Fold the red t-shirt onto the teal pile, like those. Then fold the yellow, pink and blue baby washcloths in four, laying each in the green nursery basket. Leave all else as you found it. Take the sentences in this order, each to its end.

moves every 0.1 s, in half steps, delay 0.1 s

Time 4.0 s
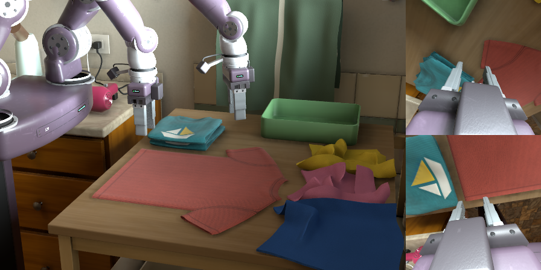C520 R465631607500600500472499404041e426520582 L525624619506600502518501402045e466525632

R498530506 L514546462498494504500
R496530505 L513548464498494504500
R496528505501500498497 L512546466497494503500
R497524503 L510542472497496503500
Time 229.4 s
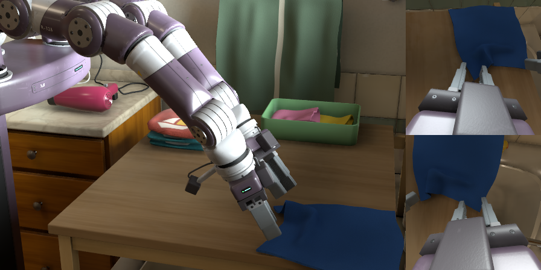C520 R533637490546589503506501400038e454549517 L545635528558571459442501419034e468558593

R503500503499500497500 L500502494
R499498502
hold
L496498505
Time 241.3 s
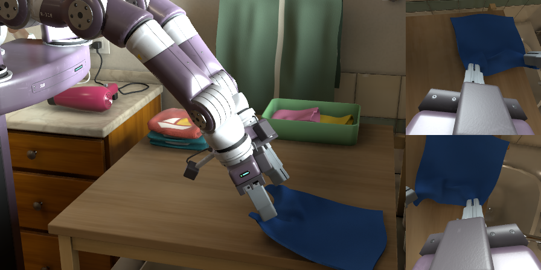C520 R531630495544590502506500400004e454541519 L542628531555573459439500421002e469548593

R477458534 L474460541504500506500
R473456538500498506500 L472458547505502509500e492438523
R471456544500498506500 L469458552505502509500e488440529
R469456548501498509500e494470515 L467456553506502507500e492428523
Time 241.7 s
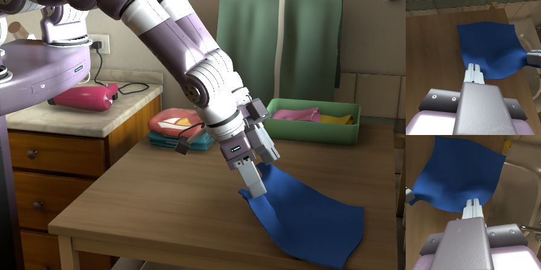C520 R526622502541591502507499400004e452529523 L538620539551576460439500421002e467535597

R470454550e491484516 L468454556508502508500e499416519
R467454553499498508500e483486519 L466456560507502509500e497420523
R466452555499498508500 L467454558507502509500e488432529
R465454557499498508500 L467456558507504509500e481446535
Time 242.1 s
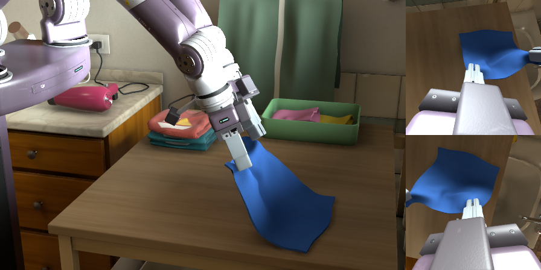C520 R520613512536593503508500400004e446520530 L531611551547580463438500422002e465518602

R464456554499498508500 L467456558507504509500
R466458551501498509500 L466458555507504509500
R468460545501498507500 L468462550508502508500
R468462541500498506500 L470464546506502507500
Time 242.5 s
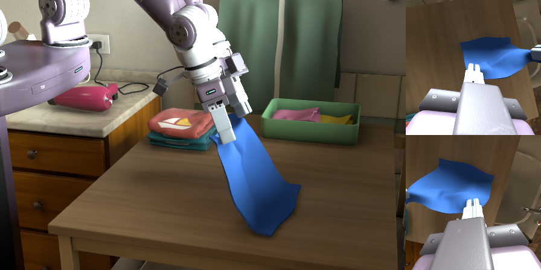C520 R513604523531595502509499400004e441510537 L524602562541585466436500423002e460507610

R467464538500498506500 L469464543506502507500
R467464536499498508500 L468462541506502507500
R465462535501498509500 L466464540505502509500
R464462535501500507500 L464462539507502509500
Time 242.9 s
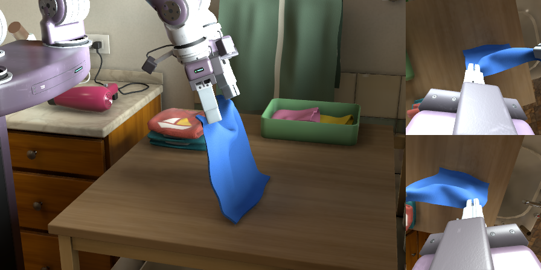C520 R506596531527596502511499401004e435502542 L518595571537588469435500424002e455498616

R463462536500498506500 L464462539508502508500
R463462536499498508500 L464462539506500507500
R461462536501498509500 L463462536506500507500
R462464534501498509500 L463462536508502508500
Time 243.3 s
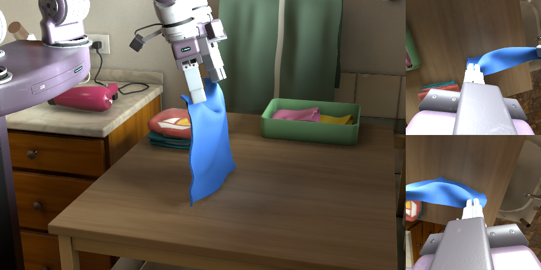C520 R498588538523597502511499401004e428495547 L510587579532591472434500425002e448491622

R463466532499498508500 L465464535508502508500
R466468529500498506500 L467468532506502507500
R469470528500498506500 L468470530506502507500
R472472525500500506500 L471472527504500506500
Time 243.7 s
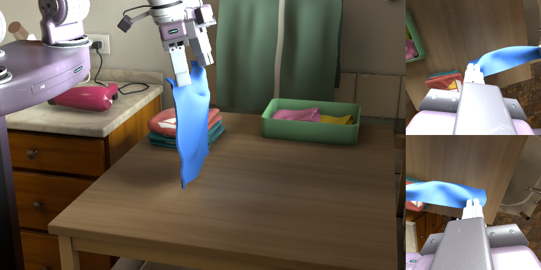C520 R491582545518598502513499401004e422490550 L503580586527593476433501426002e441485627

R474476521500500504500 L475476522504500506500
R477480518500498504500 L479480519
R484484513 L483484515503502503500
R488490508 L487488510
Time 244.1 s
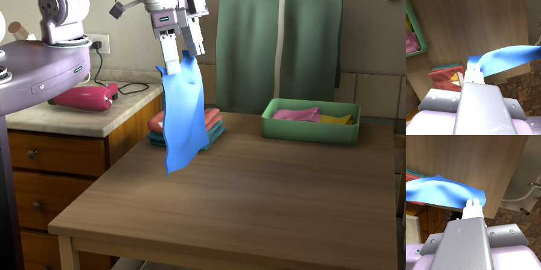C520 R486577549515599501513499401004e417487552 L498576591524595478433500426002e436482631

R491494505499500502500 L494494504502500501500
hold
L497498501
hold
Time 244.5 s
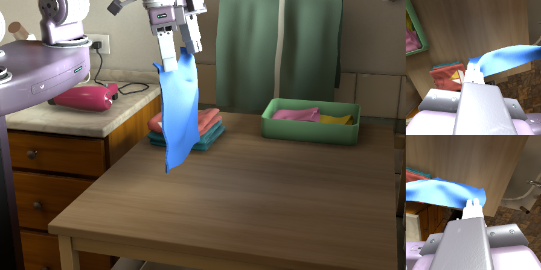C520 R485576550514599501513499401004e416487553 L497575592523595479433500426002e435481632

hold
hold
R498498499 L496500498
L499500497
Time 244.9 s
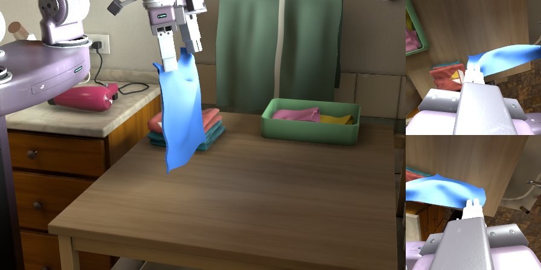C520 R485576550514599501513499401004e416487553 L497575592523595479433500426002e434481632

hold
L498498499
hold
hold
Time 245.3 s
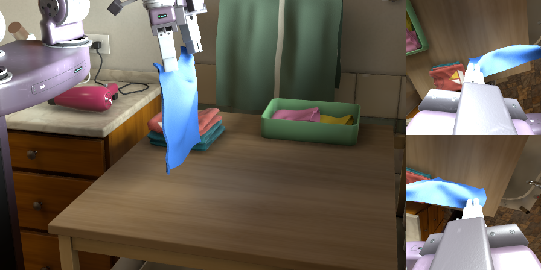C520 R485576549514599501513499401004e416487553 L497575591523595479433500426002e435481632

hold
hold
hold
hold
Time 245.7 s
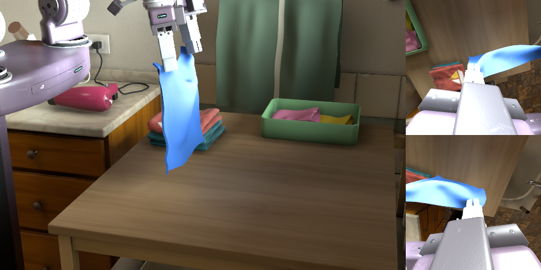C520 R485576549514599501513499401004e416487553 L497575591523595479433500426002e435481632

hold
hold
hold
hold
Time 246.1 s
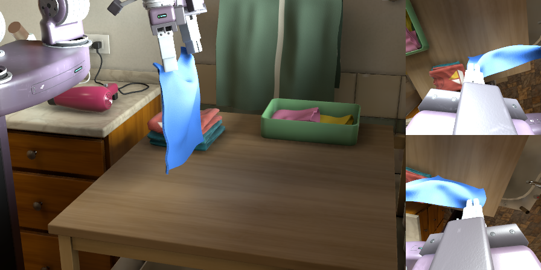C520 R485576549514599501513499401004e416487553 L497575591523595479433500426002e435481632

hold
hold
hold
hold
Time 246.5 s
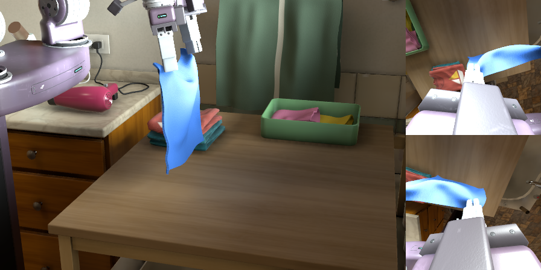C520 R485576549514599501513499401004e416487553 L497575591523595479433500426002e435481632

hold
hold
hold
hold
